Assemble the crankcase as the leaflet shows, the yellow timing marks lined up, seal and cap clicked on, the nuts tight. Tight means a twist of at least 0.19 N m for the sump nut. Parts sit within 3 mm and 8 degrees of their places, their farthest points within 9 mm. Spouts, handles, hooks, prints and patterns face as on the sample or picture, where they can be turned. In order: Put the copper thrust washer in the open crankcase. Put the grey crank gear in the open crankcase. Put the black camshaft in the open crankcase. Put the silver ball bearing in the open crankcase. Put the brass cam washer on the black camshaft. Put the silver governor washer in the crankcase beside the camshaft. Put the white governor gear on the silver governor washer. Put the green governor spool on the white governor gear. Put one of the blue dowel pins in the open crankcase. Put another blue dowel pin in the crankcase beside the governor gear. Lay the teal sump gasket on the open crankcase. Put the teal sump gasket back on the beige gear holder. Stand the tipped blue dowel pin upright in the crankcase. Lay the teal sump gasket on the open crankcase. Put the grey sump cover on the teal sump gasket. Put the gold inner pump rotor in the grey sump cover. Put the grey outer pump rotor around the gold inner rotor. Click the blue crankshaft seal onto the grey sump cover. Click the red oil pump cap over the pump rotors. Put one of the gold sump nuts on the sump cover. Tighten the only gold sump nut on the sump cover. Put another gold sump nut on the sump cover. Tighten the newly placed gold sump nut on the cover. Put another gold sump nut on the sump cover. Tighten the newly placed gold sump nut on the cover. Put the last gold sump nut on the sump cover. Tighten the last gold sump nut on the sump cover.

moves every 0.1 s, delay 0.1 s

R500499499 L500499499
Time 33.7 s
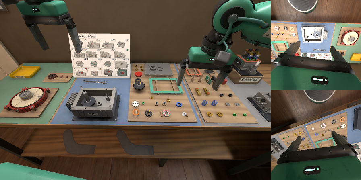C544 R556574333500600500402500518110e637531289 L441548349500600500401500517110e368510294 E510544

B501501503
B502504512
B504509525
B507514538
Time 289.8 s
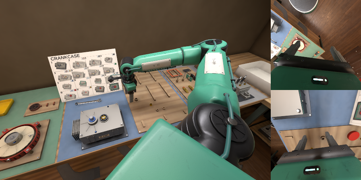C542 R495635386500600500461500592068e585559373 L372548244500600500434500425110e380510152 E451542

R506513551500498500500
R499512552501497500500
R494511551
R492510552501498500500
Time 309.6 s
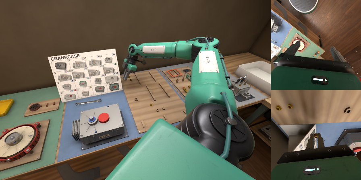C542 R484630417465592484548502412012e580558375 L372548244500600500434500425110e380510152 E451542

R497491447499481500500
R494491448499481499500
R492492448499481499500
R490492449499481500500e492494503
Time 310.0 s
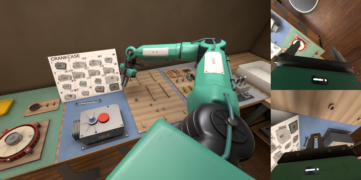C542 R483627398471592475567501426012e582559374 L372548244500600500434500425110e380510152 E451542

R490492448499481500500
R490492450500482499500
R491493455499483499500
R492494463499486500500
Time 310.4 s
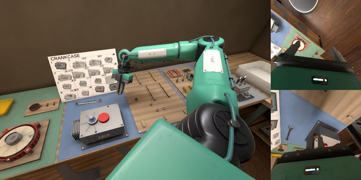C542 R478624375480592467586500449012e578556376 L372548244500600500434500425110e380510152 E451542

R495496475499491500500
R498498486500495500500
R500498493
hold
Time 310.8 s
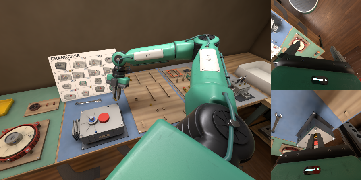C542 R476622366485592464592500460012e576556377 L372548244500600500434500425110e381510152 E451542

hold
R500499500
hold
hold
R500500500
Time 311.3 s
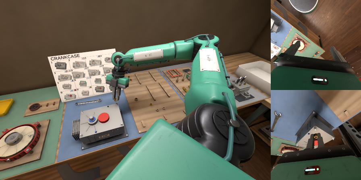C542 R476622366485592464592500460012e576555377 L372548244500600500434500425110e380510152 E451542

hold
hold
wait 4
R502504500
R502509501501500499500
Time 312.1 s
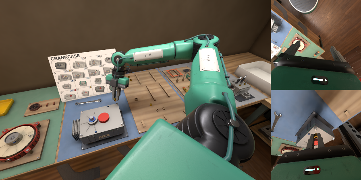C542 R476623366485592464592500460012e575556377 L372548244500600500434500425110e380510152 E451542

R502512501
R501512500
R501510499
R501508499
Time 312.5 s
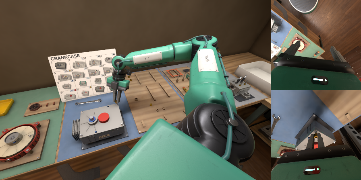C542 R476628366486593465592499460012e575557377 L372548244500600500434500425110e380510152 E451542

R500506499
R500506499
hold
hold
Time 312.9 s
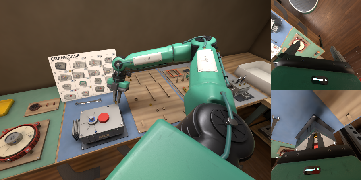C542 R476629367485592465592500460012e574557378 L372548244500600500434500425110e380510153 E451542

hold
R500506499501500500500
hold
hold
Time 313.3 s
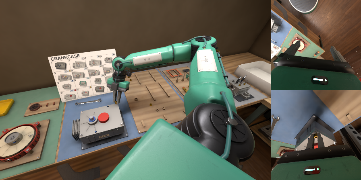C542 R476629367485592465592500461012e574557378 L372548244500600500434500425110e380510153 E451542

R501504500
hold
R502503500
hold
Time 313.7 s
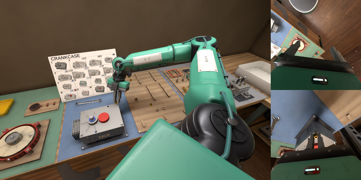C542 R476629367485592465592500460012e575557378 L372548244500600500434500425110e380510153 E451542

R502503498
R502502498
R501502497
R500502497
hold
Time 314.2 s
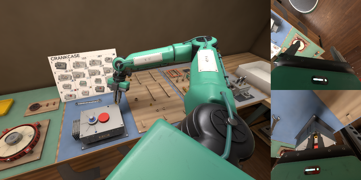C542 R476629366485593465592500460012e575557377 L372548244500600500434500425110e380510152 E451542

R499502499
Re496496501
R499499501
R500499501
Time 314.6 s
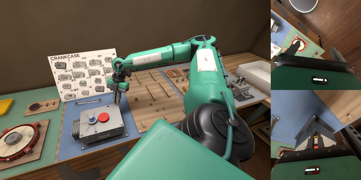C542 R476629366486593465592499461012e574556378 L372547244500600500434500425110e381510152 E451542

R501499502
hold
R502499502
R502499501
R501499500
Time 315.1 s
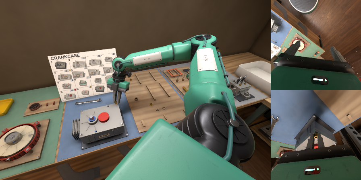C542 R476629366485592465592500460012e574556378 L372547244500600500434500425110e381510152 E451542

R501500500
R501501500
R501502500
hold
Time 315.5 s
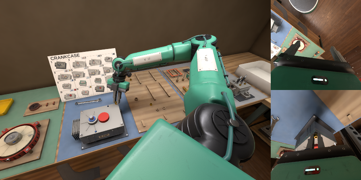C542 R476630366485593465592500460012e574556378 L372547244500600500434500425110e381510152 E451542

hold
R501499500500500500510
hold
hold
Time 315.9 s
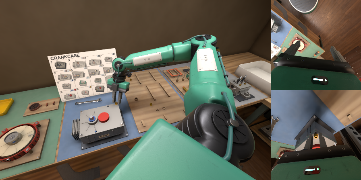C542 R476630366485593465592499460022e574556378 L372547244500600500434500425110e381510152 E451542

hold
R501499499501500500500
R500499499506500498500
R500500499512500495500
R500500498516500493500
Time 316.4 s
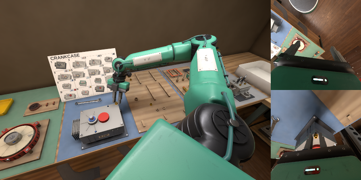C542 R476630366486594468592500460022e574556378 L372547244500600500434500425110e381510152 E451542

R501499498517500492500
R500499499516500493500
R500499499514500494500
R501500499510500496500
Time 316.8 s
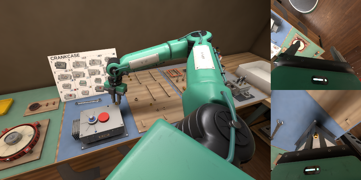C542 R476630366498600493592499460022e566552380 L372547244500600500434500425110e381510152 E451542

R501499499506500498500
hold
hold
hold
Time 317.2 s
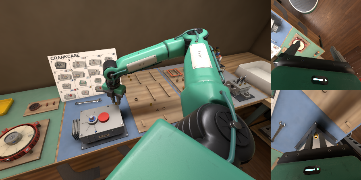C542 R476630366501600500592500460022e564551380 L372547244500600500434500425110e381510152 E451542

R500499499500499500478
hold
hold
hold
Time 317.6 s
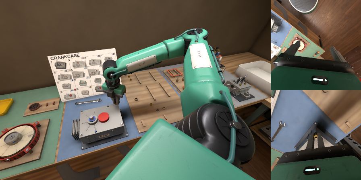C542 R476630366501600500592500461012e564551380 L372547244500600500434500425110e381510152 E451542

hold
R501499500500519500500
R501499500500537500500e498498501
R501499500500545500500
R500499500500542500500
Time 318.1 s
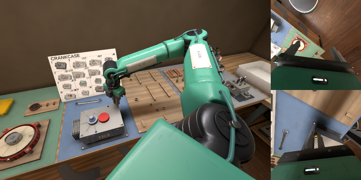C542 R476632366501600500568500427012e564552380 L372549244500600500434500425110e380510152 E451542

R500499500500527500500
R500499500500511500500
hold
hold
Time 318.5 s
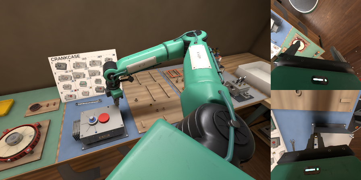C542 R476631366501600500548500412012e564553380 L372549244500600500434500425110e380511152 E451542

R500499500501499500510
hold
hold
hold
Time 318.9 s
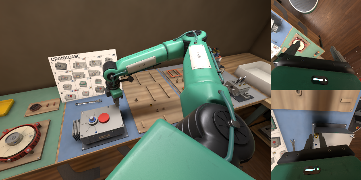C542 R476631366501600501549500413022e564552380 L372549244500600500434500425110e380511152 E451542

R501499499500496500500
R501499499500478500500e499498500
R501499499499458500500
R501499499499447500500e499498500
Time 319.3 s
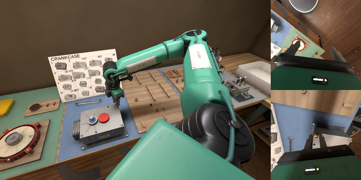C542 R476631366501600500573500431022e564551380 L372548244500600500434500425110e380510152 E451542

R501499499500444500500
R501499499500444500500
R501499499500444500500e498498500
R501500500500444500500
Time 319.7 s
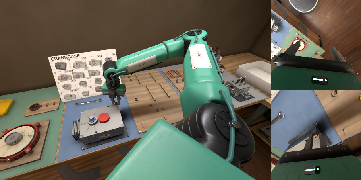C542 R476631366501600500600499505022e564551380 L372548244500600500434500425110e380510152 E451542

R500499499500444500500
R500499499500444500500
R501499500500445500500e497498500
R501499500500445500500
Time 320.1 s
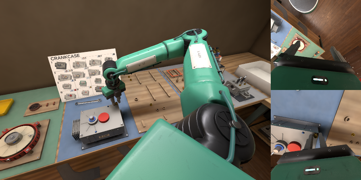C542 R476630366501600500565499576022e564551380 L372548244500600500434500425110e381510152 E451542

R500498499500444500500
R501499499500444500500e498500500
R501499499500444500500
R501499499499444500500
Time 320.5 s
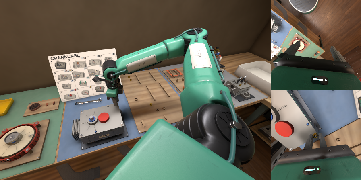C542 R476630366501600501491499600022e564550380 L372547244500600500434500425110e381510152 E451542

R501500499499444500500e499500501
R500499500500444500500
R500499500500444500500
R501500499500444500500e499500500
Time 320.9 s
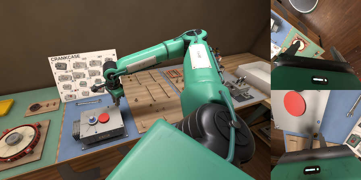C542 R476631366501600501428500570022e564552380 L372549244500600500434500425110e380510152 E451542

R501499499500444500500
R501498499500444500500
R501498499500445500500e497498500
R501499499500445500500
